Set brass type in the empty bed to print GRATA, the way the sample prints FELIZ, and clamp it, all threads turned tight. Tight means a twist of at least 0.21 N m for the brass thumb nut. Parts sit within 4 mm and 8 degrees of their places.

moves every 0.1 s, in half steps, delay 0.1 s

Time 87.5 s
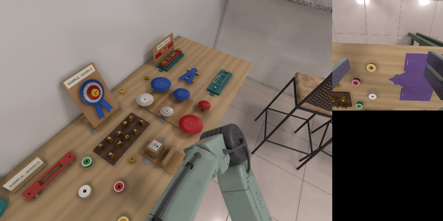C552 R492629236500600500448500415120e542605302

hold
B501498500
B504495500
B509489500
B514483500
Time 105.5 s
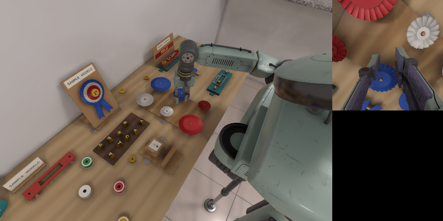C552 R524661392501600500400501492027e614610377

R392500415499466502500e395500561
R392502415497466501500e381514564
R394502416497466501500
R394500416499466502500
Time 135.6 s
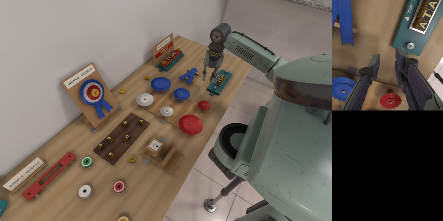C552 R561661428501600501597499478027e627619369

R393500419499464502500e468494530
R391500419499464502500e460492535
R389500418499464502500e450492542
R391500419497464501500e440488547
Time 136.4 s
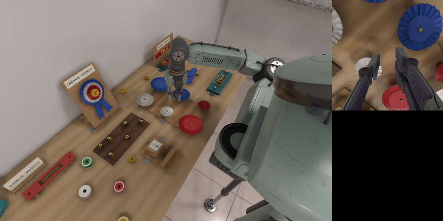C552 R515661394500600501595499530027e606614385

R391502419499464502500e391484540
R389500418499464502500e382486534
R391500419497464501500
R392500421499464502500e365520529
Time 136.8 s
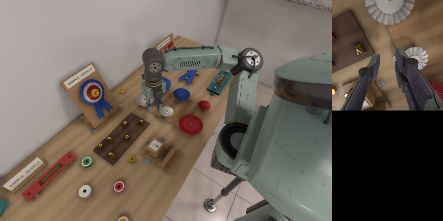C552 R492661377501600501584499554027e583610393

R390500420499464502500
R389500418499464502500
R390500416499464502500e363498485
R393500419499464502500e371494473
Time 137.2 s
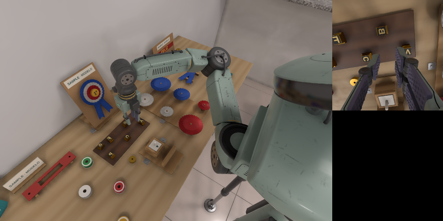C552 R469661360501600500567500574027e554613397

R397502425499466502500e380498466
R405508431499468502500e390506463
R420516441501474503500e409510465
R439526458501480503500e434518475
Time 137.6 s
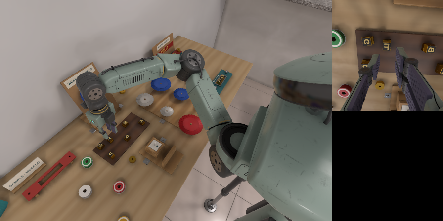C552 R449662344501600500548500588027e528612390

R456532471499486502500e455518484
R474530485499492502500
R489522495
R498512499
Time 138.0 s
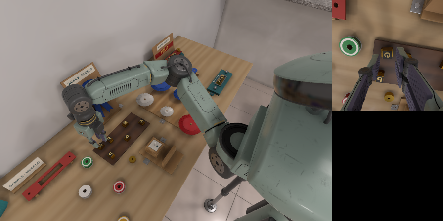C552 R441668338501600500540500592027e517615386

hold
hold
hold
R500506500
R500512500
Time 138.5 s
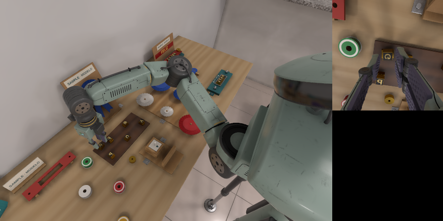C552 R441669338500600500540500592027e517616386

R500520500
R500524500
R501522498
R500516500
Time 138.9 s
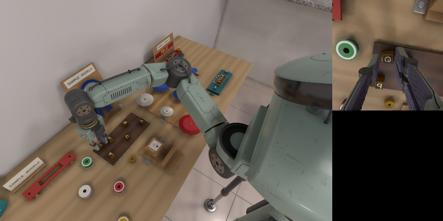C552 R441673338500600500540500592027e517618386

R500508500
hold
hold
R500500500500498500487
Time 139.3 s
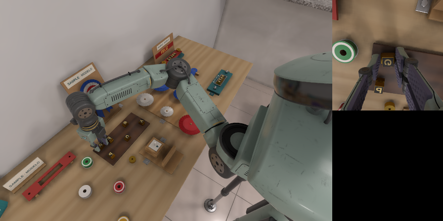C552 R441675338500600500540500592027e517620387

hold
R500500500500500500500
hold
hold
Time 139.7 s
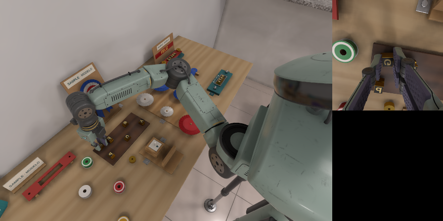C552 R441675338500600500539500592019e517620387

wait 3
R502482501e503486497
R504460502500502500500e507476494
R513436510500506500500e518468499
R528426522500510500500e533466505
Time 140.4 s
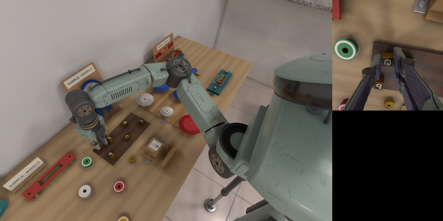C552 R441671338500600500540500592019e517617386

R549438539500514500500e556468516
R568458551500520500500e577478527
R586480565498528499500e599486534
R600494578499534497500e619498538
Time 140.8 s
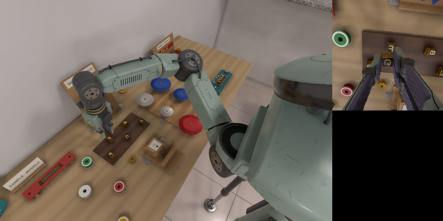C552 R450659346499600500549500587019e529611390

R610500584499536497500e632504532
R616502586501538498500e638504522
R616500586501538498500e640508512
R614500586501536498500e634512501
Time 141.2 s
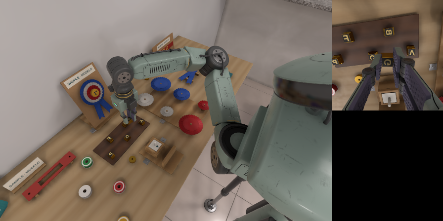C552 R472658363499600500569501572019e556611396

R611500587499536497500e631516491
R615502588499538497500e631516480
R615500588501538498500e624518471
R613500587501538498500e614520464
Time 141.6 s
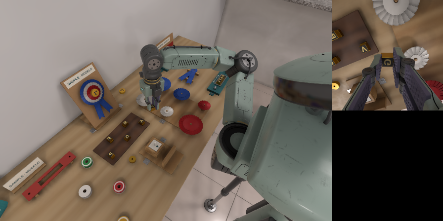C552 R496658380499600500586501551019e584614394

R613500587501538498500e605520459
R611500587501538498500e596518455
R610500586501536498500e586504449
R613502587501538498500e577482439
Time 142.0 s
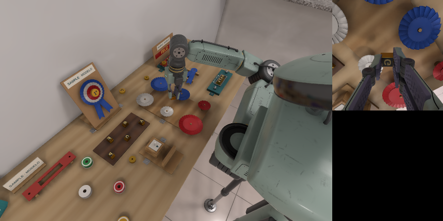C552 R520658398500600500597500526019e607619386

R615500588500538500500e565482440
R615500588500538500500e555498451
R613500587501536498500e540508465
R611500587501536498500e531508472
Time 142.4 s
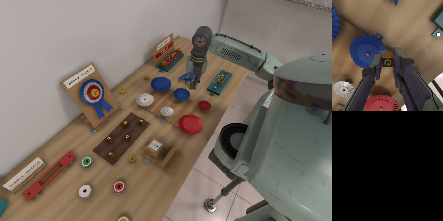C552 R544658416499600499600501499019e621617374

R611500587503538499500e521506480
R611502587503536499500e514504486
R613502587501536498500e507504494
R610504586501536498500e499504502
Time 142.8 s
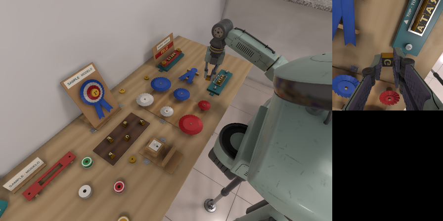C552 R567658434499600499596500472019e627619370

R596516576503532499500e496508509
R581528566503528499500e495514511
R561540551501522498500e495518511
R541542536501514498500
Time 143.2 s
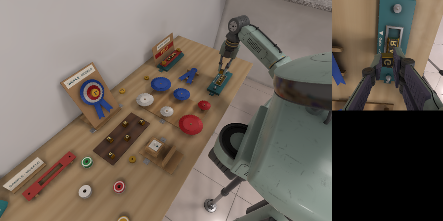C552 R589661450499600499587500450019e626621371

R522536520503508499500
R509526510
R501514503
hold
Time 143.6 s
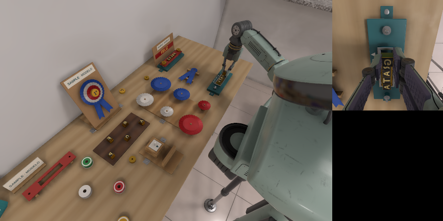C552 R595668455500600500583500444019e626625372

hold
hold
R498500499
R498502499
R499504497
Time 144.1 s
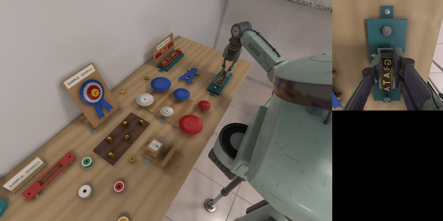C552 R595669455500600500583500444019e627625372

R501506498
R500506500
R500508500
R497510501
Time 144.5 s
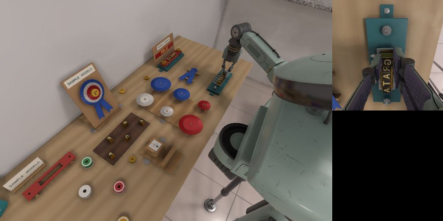C552 R595670455500600500583500444019e627626372

R497510501
R497508501
R498508499
R499506497
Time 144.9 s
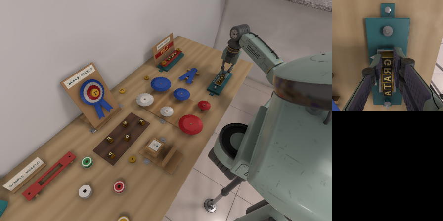C552 R594672455500600500583500444019e627627372

R499504497
hold
hold
hold
R498502499498498499510
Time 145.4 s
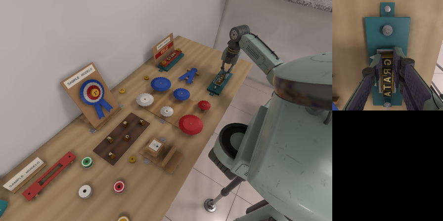C552 R594673455500600500583500444019e627627372

R498502499498500499508
R500502500500500500500
hold
R501490498
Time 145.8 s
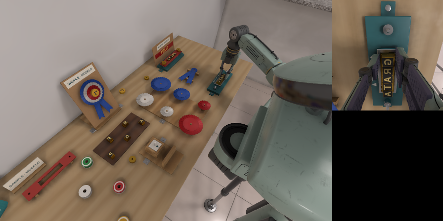C552 R594673455500600500583500445027e627627372

R495474496
R485456489e495474496
R472444480e493464495
R454450464e500472489
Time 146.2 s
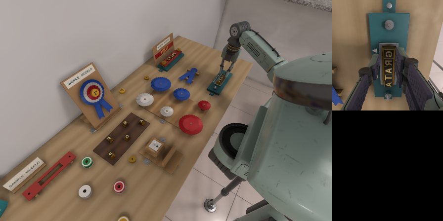C552 R592667453500600500583500445027e627625372

R435468452e502478490
R415488437500500500526e505486489
R400498427e503490493
R393500419e496490500
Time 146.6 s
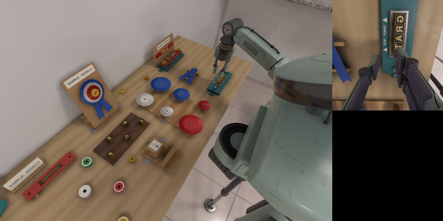C552 R577661442501600501583500445030e627620370

R391500417e490486504
R388500415e482484512
R388500415e475482520
R389500418e466480525
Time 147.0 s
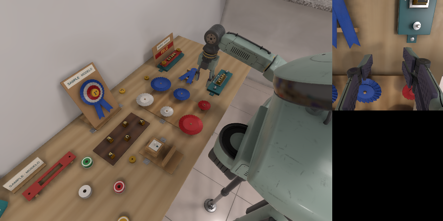C552 R554661425501600501583500445053e625617370

R387500417e457478530
R387500417e450476533
R386500414e440478540
R389500418e431502554
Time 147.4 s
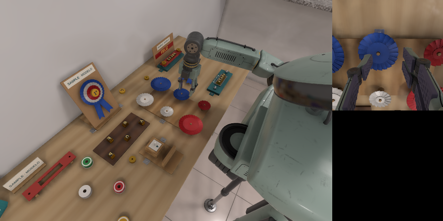C552 R531661407501600501583500445053e616612376

R389500418
R387502417
R388500415e396502553
R391500419
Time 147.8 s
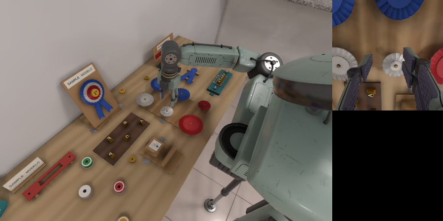C552 R508661390501600501583500445053e600610387

R387500417e376512544
R389500418e372508532
R389500418e370496516
R391500419e367504508
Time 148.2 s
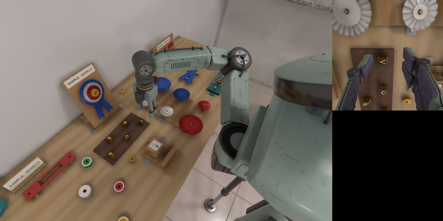C552 R484661372501600500583499445053e574611395

R391498419e364514500
R387500417e363506485
R389502418e372492469
R391500419e377486456
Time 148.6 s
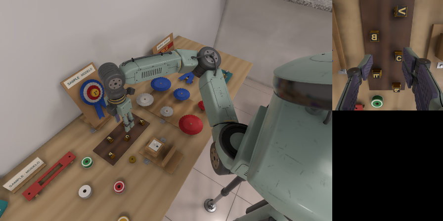C552 R461661355501600500583499445053e544612395

R391500419e380494449
R388500420e384498440
R386500419e388502430
R388498420e394504422
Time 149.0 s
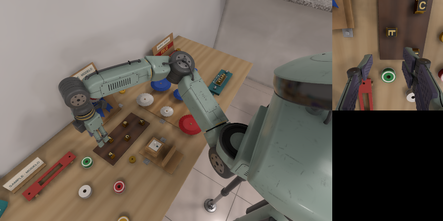C552 R438661337501600500583499445053e518610384

R388498420e397510413
R392502421e406516408
R397504425e415516401
R409510437e430518407
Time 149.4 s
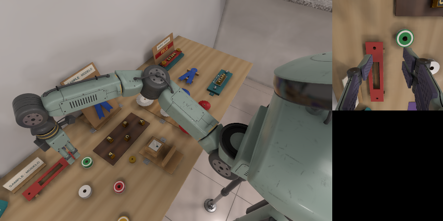C552 R416661320502600500583499445053e496613365

R425522450500502504500e447522424
R445534465e464522446
R464540481
R480538492
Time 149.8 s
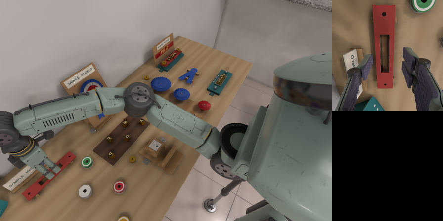C552 R402667309501600500583499444053e483617348

R493530501
R497518501
R499508502
hold
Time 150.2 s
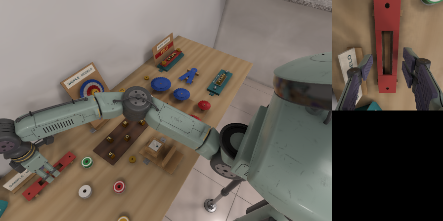C552 R400672309500600500583500444053e482620347

hold
hold
R500506500
R500512500
R500522500
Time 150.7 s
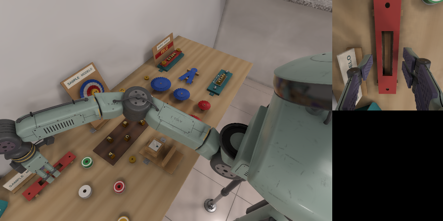C552 R400673309500600500583500444053e482621347

R500526500
R500524500
R500516500
R500510500
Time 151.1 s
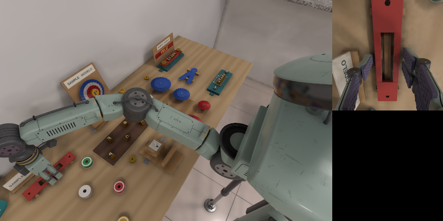C552 R400678309500600500583500444053e481623348

hold
hold
R500498500500500500482
hold
hold
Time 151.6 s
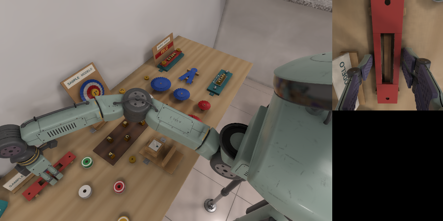C552 R400679309500600500583500444053e481624349

hold
hold
hold
hold
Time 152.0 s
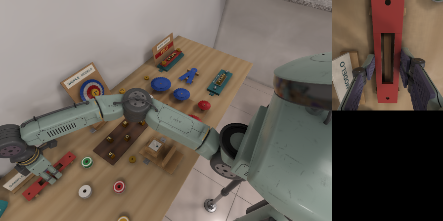C552 R400678309500600500583500444041e481624348

hold
R500482500
R502460501e504478495
R512436507e512464503
R527428520e521458517
R546438536e538462546
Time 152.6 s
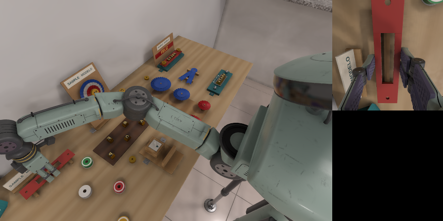C552 R401671309500600500583500444041e482620348

R563456547e549468565
R583478562e566476587
R598492572e581482598
R607498581499500497500e595486600
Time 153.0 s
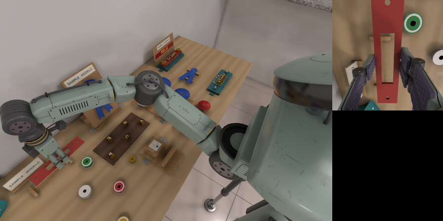C552 R414662319499600501583501444041e493613362

R613500583e605488593
R615502584e610492584
R613500583e615494573
R613500583e620504566
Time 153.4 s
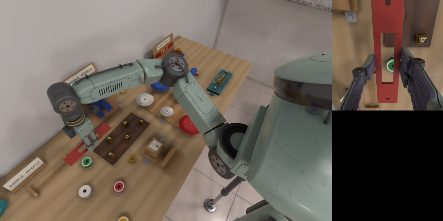C552 R437661336499600500583501444041e515610381

R613500583e624506555
R615500584e630510547
R615500584e634512537
R616500586e635520529
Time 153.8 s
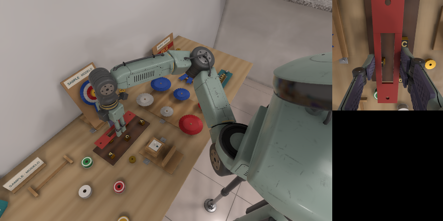C552 R460661353499600500583501444041e541611393

R612500585e633524518
R614500586e633528507
R613500583e632528495
R615500584e628536488
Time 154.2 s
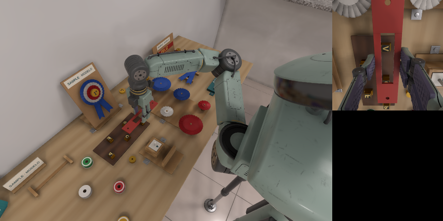C552 R484661370499600500583501444041e569616398

R614500586e627516470
R612500585e622500455
R613500583e614500449
R611500582e604492441
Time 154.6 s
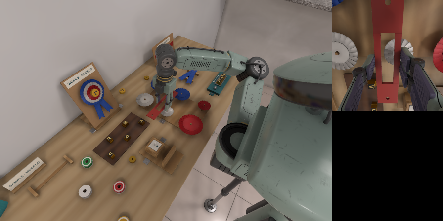C552 R508661388500600500583500444041e597619392

R614500586e593498441
R615500584e580502442
R615500584e567494441
R615500584e556496447
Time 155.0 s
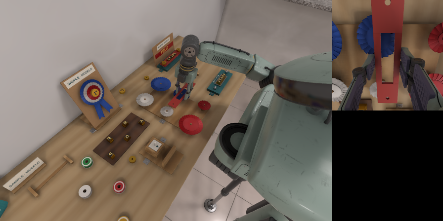C552 R532662405500600500583500444041e616620380

R611498582e545510460
R614500586e536506465
R612500585e524488467
R610500584e516488476
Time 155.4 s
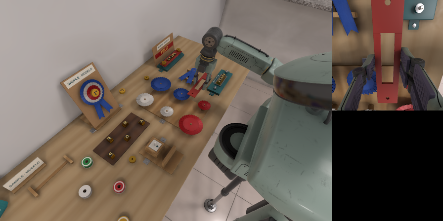C552 R556662423500600499583500444041e627621370

R611500582e509500489
R599508575e505512498
R584516565e503518503
R564526550e501518507
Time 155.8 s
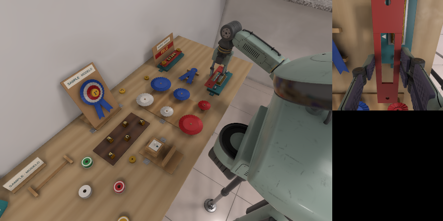C552 R578662439500600499583500444041e629620367

R544534535501498498500e502520505
R524532521e504518502
R509526510e502512501
R503512503
